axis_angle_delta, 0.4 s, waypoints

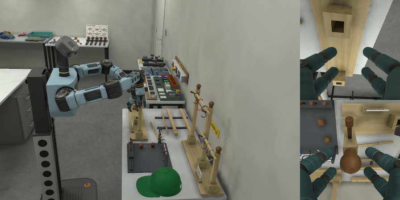R 554 -4 285, 15 0 -99, 9 100 1, 47, tips 19 -32 131, 19 31 131, -19 31 131, -19 -31 131. L 535 222 135, 1 34 -94, -100 0 -1, 39, tips 19 27 131, 19 -28 131, -19 -28 131, -19 28 131. Base. Camera 252 -1598 1060, 20 89 -42, 98 -20 5

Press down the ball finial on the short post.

right position: -0.2 0.1 -4.2; rotation: 0.05 1.00 0.00 8.5; gripper: 4.7; thumb: 0.0 0.0 0.0; index: 0.0 0.1 0.0; middle: 0.0 -0.1 0.0; ring: 0.0 0.0 -0.1
left position: 0.0 0.1 0.1; rotation: -0.59 0.76 0.27 0.1; gripper: 4.0; index: 0.0 0.0 0.0; middle: 0.0 -0.1 0.0; ring: 0.0 0.0 0.0
